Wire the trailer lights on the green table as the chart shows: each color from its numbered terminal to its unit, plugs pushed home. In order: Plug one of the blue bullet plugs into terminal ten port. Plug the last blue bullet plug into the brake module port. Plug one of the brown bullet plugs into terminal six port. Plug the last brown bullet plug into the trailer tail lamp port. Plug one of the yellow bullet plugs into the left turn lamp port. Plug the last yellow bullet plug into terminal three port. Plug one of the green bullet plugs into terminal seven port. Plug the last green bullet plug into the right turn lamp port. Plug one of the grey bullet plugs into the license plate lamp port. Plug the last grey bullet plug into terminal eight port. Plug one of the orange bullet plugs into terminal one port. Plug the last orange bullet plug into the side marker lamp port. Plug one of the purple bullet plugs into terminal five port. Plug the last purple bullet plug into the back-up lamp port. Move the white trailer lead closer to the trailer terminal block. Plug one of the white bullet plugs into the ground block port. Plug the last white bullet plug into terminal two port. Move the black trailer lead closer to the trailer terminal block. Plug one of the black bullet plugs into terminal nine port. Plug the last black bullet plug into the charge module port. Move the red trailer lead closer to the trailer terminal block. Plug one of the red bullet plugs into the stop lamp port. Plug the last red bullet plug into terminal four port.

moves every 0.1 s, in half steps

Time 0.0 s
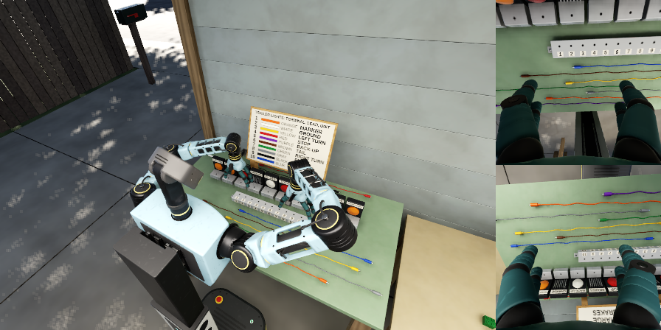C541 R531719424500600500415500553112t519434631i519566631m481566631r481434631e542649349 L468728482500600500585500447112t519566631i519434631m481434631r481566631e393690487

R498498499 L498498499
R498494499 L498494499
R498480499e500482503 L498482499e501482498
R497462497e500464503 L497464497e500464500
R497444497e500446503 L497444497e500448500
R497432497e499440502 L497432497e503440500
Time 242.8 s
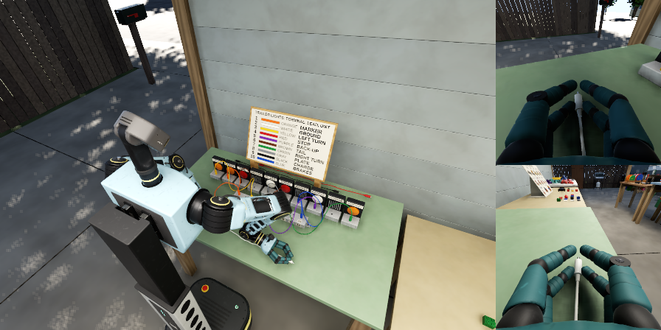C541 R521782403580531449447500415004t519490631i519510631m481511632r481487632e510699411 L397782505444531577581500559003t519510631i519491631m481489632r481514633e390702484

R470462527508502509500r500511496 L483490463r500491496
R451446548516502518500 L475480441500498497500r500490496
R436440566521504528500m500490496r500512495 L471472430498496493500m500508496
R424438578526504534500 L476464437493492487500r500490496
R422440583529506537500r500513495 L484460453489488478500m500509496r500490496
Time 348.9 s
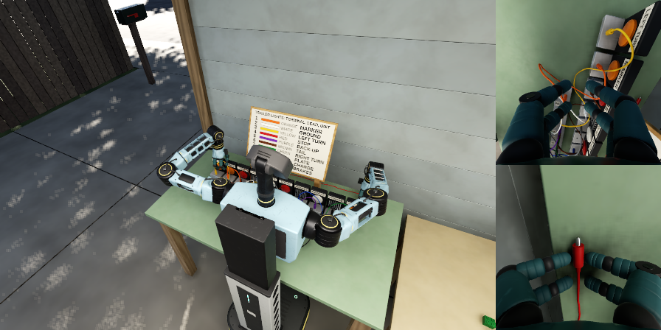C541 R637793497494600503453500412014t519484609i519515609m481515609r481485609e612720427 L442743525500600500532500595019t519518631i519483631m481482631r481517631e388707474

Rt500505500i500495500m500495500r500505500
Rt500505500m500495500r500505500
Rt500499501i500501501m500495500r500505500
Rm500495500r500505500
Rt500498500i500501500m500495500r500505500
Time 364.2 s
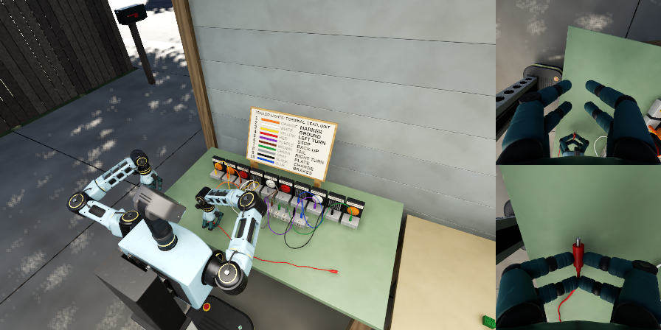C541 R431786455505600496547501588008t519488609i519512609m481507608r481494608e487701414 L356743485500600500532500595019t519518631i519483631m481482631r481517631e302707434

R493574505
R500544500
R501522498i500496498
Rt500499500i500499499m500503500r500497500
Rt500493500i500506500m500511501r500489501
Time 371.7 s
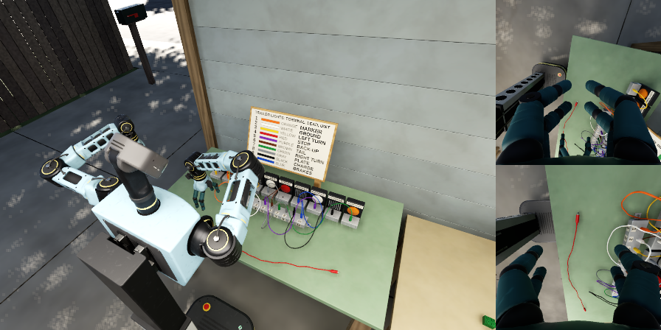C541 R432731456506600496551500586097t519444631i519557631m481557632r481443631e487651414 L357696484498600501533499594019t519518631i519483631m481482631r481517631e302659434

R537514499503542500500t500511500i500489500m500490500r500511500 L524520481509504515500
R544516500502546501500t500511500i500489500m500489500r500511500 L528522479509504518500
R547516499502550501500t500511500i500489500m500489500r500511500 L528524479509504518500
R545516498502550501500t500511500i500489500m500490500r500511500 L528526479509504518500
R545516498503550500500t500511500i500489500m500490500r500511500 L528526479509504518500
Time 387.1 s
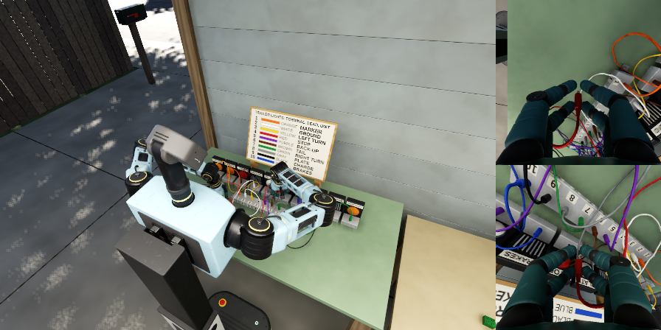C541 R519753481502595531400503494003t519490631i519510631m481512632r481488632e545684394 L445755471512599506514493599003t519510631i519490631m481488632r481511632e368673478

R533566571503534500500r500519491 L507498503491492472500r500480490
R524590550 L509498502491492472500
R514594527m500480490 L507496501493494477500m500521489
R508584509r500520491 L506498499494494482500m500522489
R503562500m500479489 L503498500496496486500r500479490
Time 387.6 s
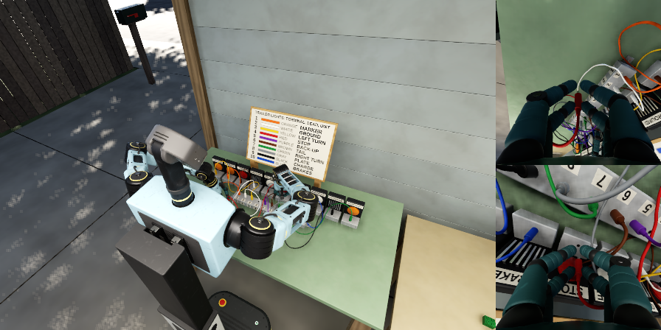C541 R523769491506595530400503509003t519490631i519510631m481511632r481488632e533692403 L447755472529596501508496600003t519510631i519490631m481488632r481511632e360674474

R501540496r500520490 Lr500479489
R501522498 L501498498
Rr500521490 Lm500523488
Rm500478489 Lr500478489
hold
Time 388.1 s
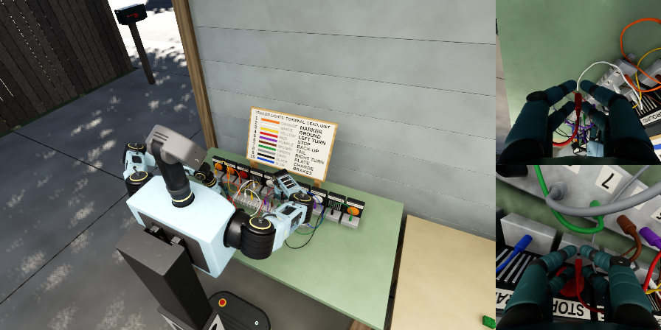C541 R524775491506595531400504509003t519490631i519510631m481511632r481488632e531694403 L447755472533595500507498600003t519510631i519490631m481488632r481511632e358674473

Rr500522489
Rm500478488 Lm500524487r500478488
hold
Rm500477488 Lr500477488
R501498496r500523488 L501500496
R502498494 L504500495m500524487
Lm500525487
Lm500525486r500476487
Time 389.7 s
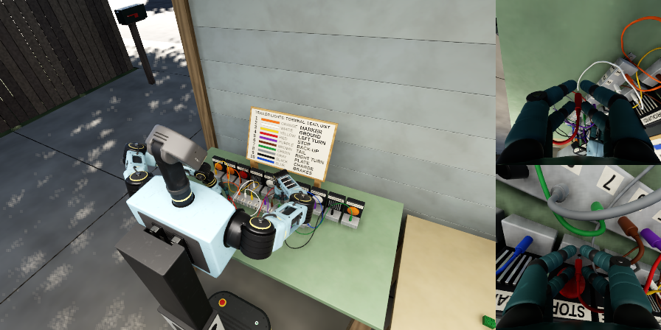C541 R524775491506595531400504509003t519490631i519510631m481511631r481488632e531694403 L448755472533595500507497600003t519510631i519490631m481489631r481511631e359674474

R500506497r500526486 Lm500527485r500474486
R500508497
R500510497
R500512497m500474486 Lr500474485
R500512497 Lm500527484
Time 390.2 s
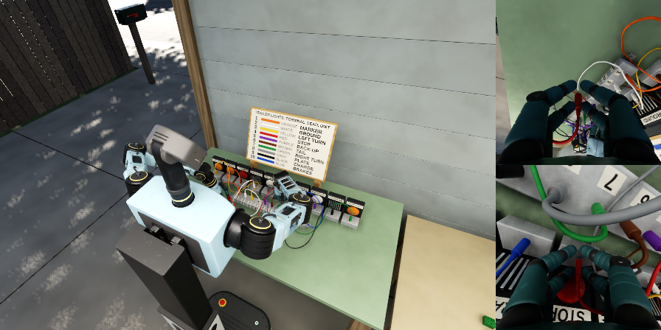C541 R524777491506595531400503509003t519490631i519510631m481511631r481488632e530695403 L447755471533595500507497600003t519510631i519490631m481489631r481511631e359674474

Rm500474485r500527485 Lr500473485
Lm500528484
hold
hold
R501508496m500473485r500528485 Lr500473484
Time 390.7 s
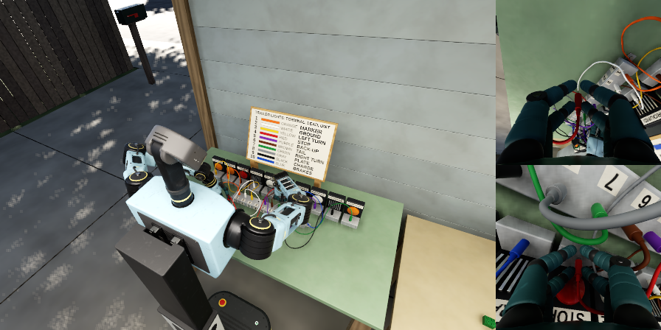C541 R524777491506595532400504509003t519490631i519510631m481511631r481489631e529696404 L447755471533595500507497600003t519510631i519490631m481489631r481511631e359674474

R501510496i500501501 Lr500472484
R499512494 Lm500529483
R499514494r500528484
R501516496
R501518496r500529484
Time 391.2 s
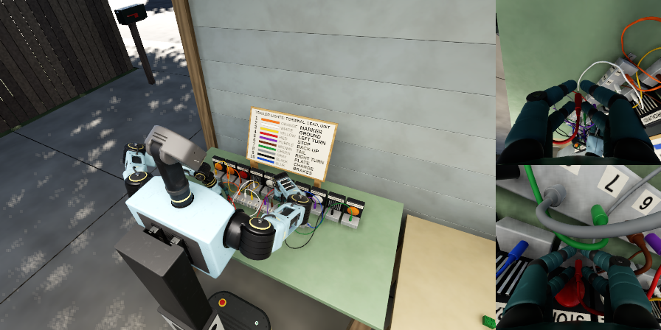C541 R524778491506594532400504509004t519490631i519511632m481511631r481489631e529696404 L447755471533595500507497600003t519510631i519490631m481489631r481511631e359674474

Lr500471483
R501516496i500500499m500472484r500529484
hold
R501510496 Lm500530482
hold
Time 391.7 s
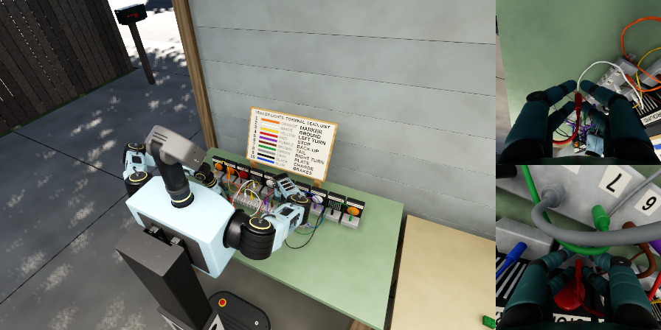C541 R524779491506594532400504509004t519490631i519510631m481511631r481489631e528696404 L447755471533595500507497600003t519510631i519490631m481489631r481511631e359674474

Rm500471484r500530483
Lr500470482
hold
R501506496t500505500i500496500m500491496r500509496 Lm500531482
R501498496m500497499r500503499
R501494496t500505500m500499500r500501500 Lm500531481
Rt500505500i500496501r500501500
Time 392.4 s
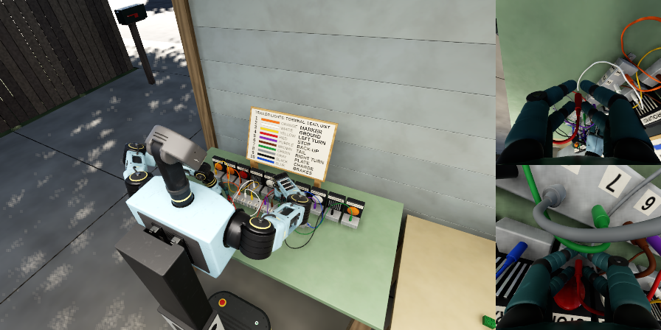C541 R524779491506595532400504509000t519494632i519508631m481513632r481487632e528696404 L448755472533595500507498600003t519510631i519490631m481489631r481511631e359674474

Rt500489499i500510500m500505499r500495499 Lr500469481
Rm500506499r500494499
Rt500489499i500509499r500494499 Lm500532481
Rm500505499r500498500
hold
Lm500532480r500468481
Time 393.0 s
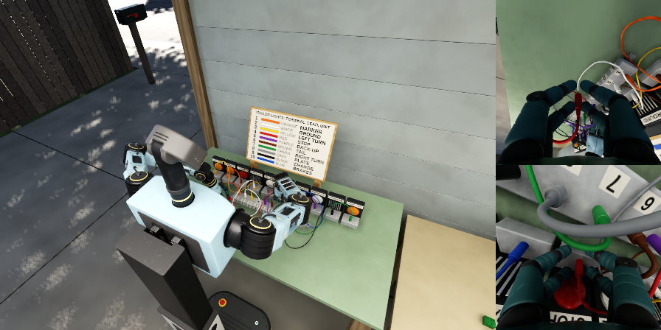C541 R524779491506595531400504509018t519483631i519517631m481519630r481482631e529696404 L448755472533595500507497600003t519510631i519490631m481489631r481511631e359674474

R498484493m500501500 L506490499500498500500r500468480
R497462487e526478493 L516472503500494500500e514486509
R500432482m500499501 L540464512500484500500m500533480
R500406474 L569470523500470500500
R501390467m500499501 L593486532499458502500r500467480
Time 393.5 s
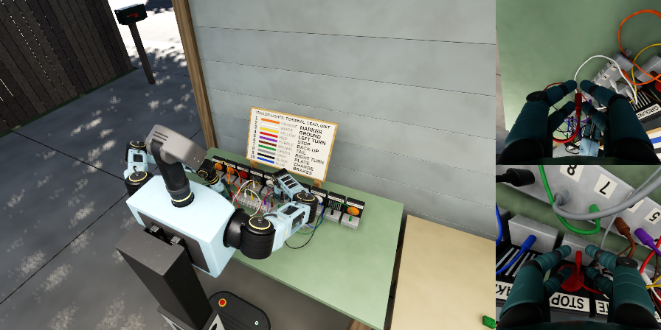C541 R524770489507595532401504509019t519483631i519518631m481519631r481482631e535691401 L453751474532595502499498600003t519510631i519490631m481489631r481511631e363673476

R501382457497496500500m500499500 L607496536500452500500
R502392440494488501500m500499500 L612502537500450500500m500533479r500467479
R506410417492480501500m500499500 L613506538500450500500e621518516
R509430397490472502500 L607522540501454498500e619524506
R512448384487466503500 L598548541501460498500e612534496
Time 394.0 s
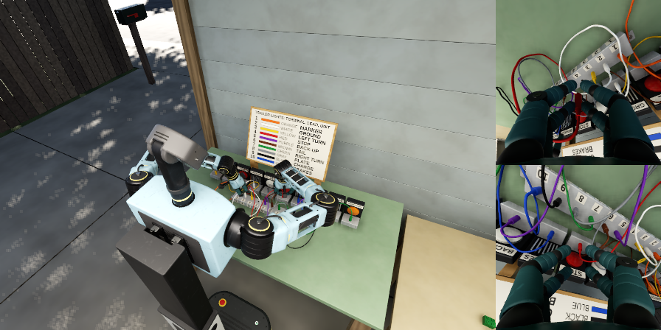C541 R524750476504595530400504500019t519483631i519518631m481518631r481482631e549682389 L475752482529595512466499594003t519510631i519490631m481489631r481511631e386676480

R513458382486464504500 L575576538501470498500m500534479e594548486
R511466388486464504500 L546598529501482498500r500466479e569554481
R509470404487470503500 L520598519m500534478r500466478e546550481
R506476423490474502500 L505586509
R502484447492482501500 L499562504
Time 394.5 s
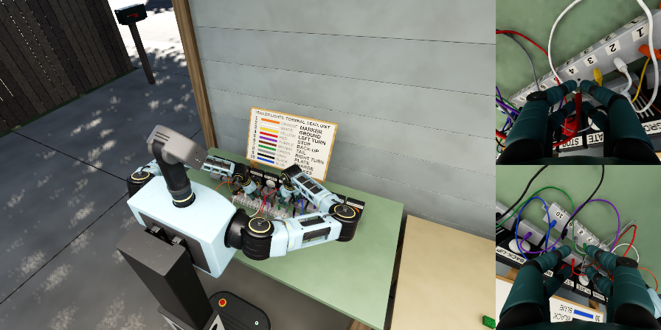C541 R526742455496597523403502478019t519483631i519518631m481518631r481482631e557677372 L486769488527595515454499589003t519510631i519490631m481489631r481511631e400685477

R500492469 L496540502
L497522500
Lm500535478
Lm500535477r500465477
L497500497
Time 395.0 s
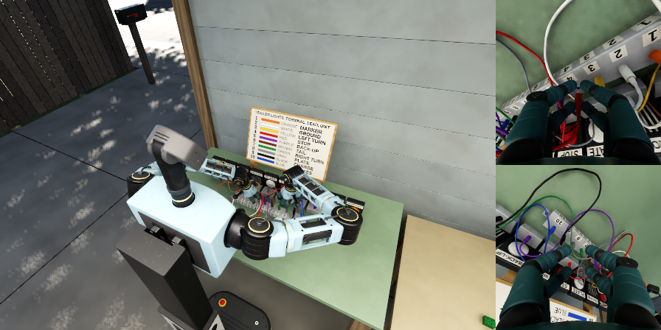C541 R527742451495598520404501473019t519483631i519518631m481518631r481482631e558676370 L486774488527595516454498589003t519510631i519490631m481489631r481511631e402688476

R498498499
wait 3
L497498500
R497500500 Lr500464476
L496498502
hold
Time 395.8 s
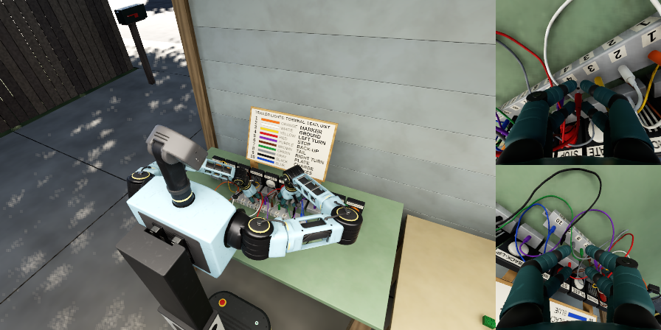C541 R527742451495598520404501473019t519483631i519518631m481518631r481482631e558676370 L485774488527595516454498589003t519510631i519490631m481489631r481511631e401688476

hold
hold
L497500497
L498502496
L498506496m500535476
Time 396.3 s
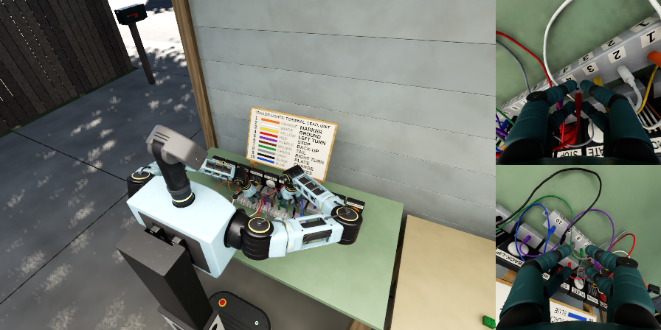C541 R527742451495598520404501473019t519483631i519518631m481518631r481482631e558676370 L485775488527595516454498589003t519510631i519490631m481489631r481511631e401688476

L498506496
L497508497
L498508499
L498510499
L498510499
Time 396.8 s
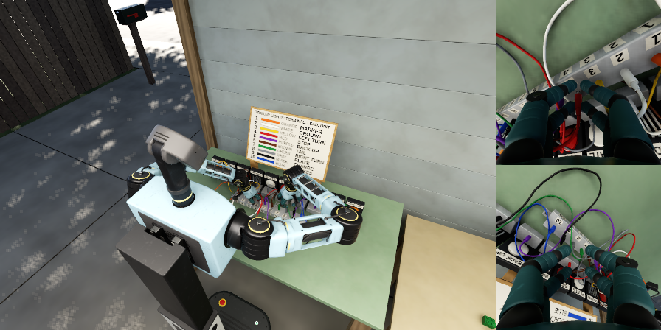C541 R527742451495598520404501473019t519483631i519518631m481518631r481482631e558676370 L485777488527595516454498589003t519510631i519490631m481489631r481511631e402689476

L498512499
hold
hold
hold
L496508499496500505500
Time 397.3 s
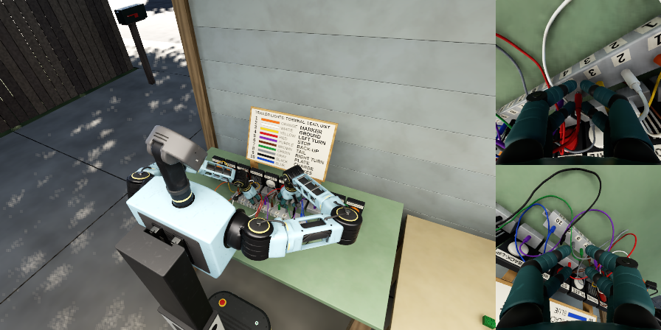C541 R527742451495598520404501473019t519483631i519518631m481518631r481482631e558676370 L485777488528595517454498589003t519510631i519490631m481489631r481511631e402690475

L496510499495500509500m500535476
L496510499494500511500
L496512499494500511500
L496514499
L496516499
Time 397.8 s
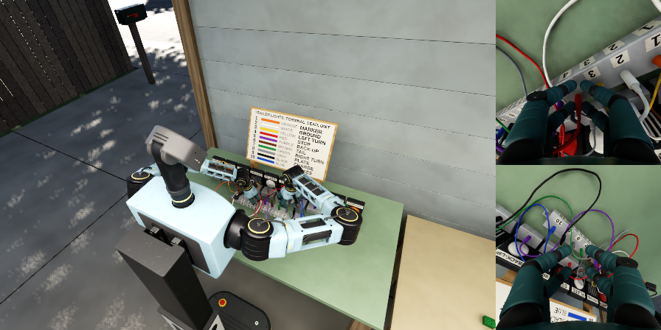C541 R527742451495598520404501473019t519483631i519518631m481518631r481482631e558676370 L485778488523596514454498589003t519510631i519490631m481489631r481511631e404690475

L496518499
hold
hold
Lm500535477
hold
hold
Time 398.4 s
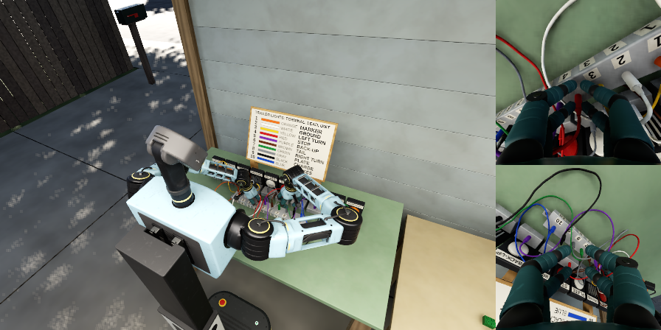C541 R527742451495598520404501473019t519483631i519518631m481518631r481482631e558676370 L485779488523596514454498589003t519510631i519490631m481489631r481511631e405690475

hold
L494502498t500494500i500505500m500514494r500485493
L494496498m500504499r500495498
Lt500494500i500505500m500501500r500498499
L497496497t500505499i500494499m500499499r500501499
Lt500512499i500490499m500495499r500505499
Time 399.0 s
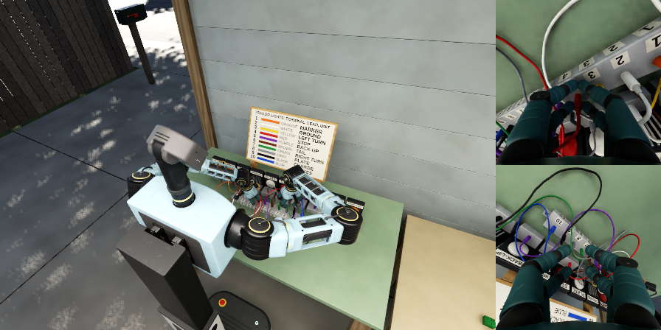C541 R527742452495598520404500473019t519483631i519518631m481518631r481482631e558676370 L485778488522597513454498589000t519506632i519492632m481487632r481513632e404690475

Lm500495498r500506499
Lm500495499r500506499
Lm500498500r500505500
Lr500504500
R497498497t500494500i500506500m500506500r500494500 L496494499
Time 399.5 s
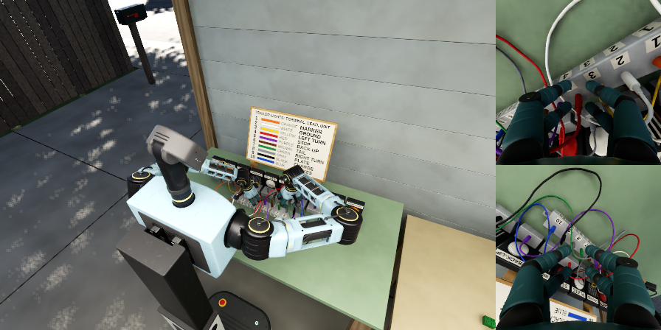C541 R527742451495598520404501473019t519482631i519518631m481518631r481482631e558676370 L485778488522597513454498589019t519518631i519483631m481482631r481519630e405690475

R497494495t500489500i500510500m500510500r500490500 L493474497
R497488487 L487448494
R497480482 L481416492r500500501
R499476476t500498500i500503500r500497500 L474394487r500499501e460444524
R499474473 L471378484499502502500r500498500e455438523
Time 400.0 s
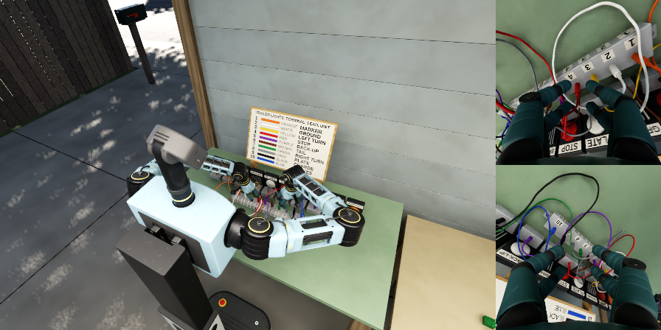C541 R527739449495598520404501473039t519472631i519527631m481528631r481473631e559675368 L482764487522597513454498589019t519518631i519483631m481482631r481520631e399684478

R499472473 L470374483497508503500r500498500e458434520
R499472473 L470384483496520505500
R499472473 L463398483495530506500t500503500i500497500m500497500r500502500
R499474473 L443412485495530506500r500502500
R499474473 L420420487495526506500t500506500i500494500m500494500r500506500
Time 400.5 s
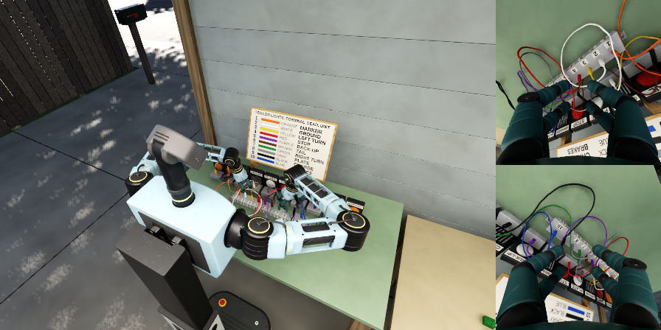C541 R527733443495598520404501473039t519472631i519528631m481528631r481472631e560673363 L474743484521597508467499595024t519520631i519480631m481480631r481520631e389672481

R499472473 L398428489
R499472473 L388432492t500505500i500494500m500495500r500506500
R499474473 L390440493497504500500t500504500m500496500
R499476476 L399448495t500504500i500495500m500496500r500504500
R500480482 L416458496i500497500
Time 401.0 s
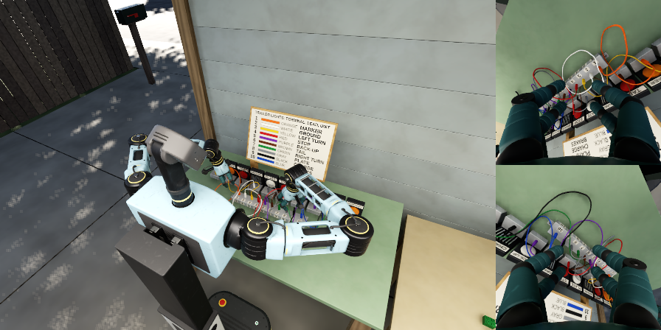C541 R527728438495598520404501473040t519472631i519528631m481528631r481472631e560671357 L453730482521598506473500596038t519527631i519473631m481473631r481527631e367666478

R501486486 L436470497
R500492490 L461482497
R499496494 L481490498
hold
hold
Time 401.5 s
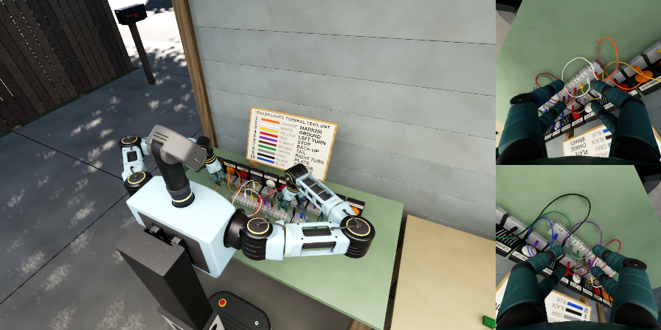C541 R527727437495598520404501473039t519472631i519528631m481528631r481472631e560670356 L446727482521598505473500596040t519528631i519472631m481472631r481528631e359665474

hold
hold
hold
hold
hold
